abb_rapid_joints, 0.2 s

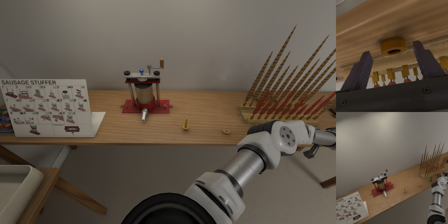R joints 46 92 121 44 114 62 90, 689 -657 33, 68 -18 -71, 25 97 0, 62. Torso joints 601. Base. Camera 251 1 616, 71 1 -70, 1 -100 0
MoveAbsJ [45.5,91.9,120.9,43.6,113.5,62.5,90.3], vmax, fine, tool0;
g_MoveTo 62.3;
Set_torso [601.3];
Set_base [0.0,0.0,0.0];

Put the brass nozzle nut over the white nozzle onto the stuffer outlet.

MoveAbsJ [46.8,90.2,120.5,38.4,112.9,60.9,93.4], vmax, fine, tool0;
Set_base [0.2,0.0,0.0];
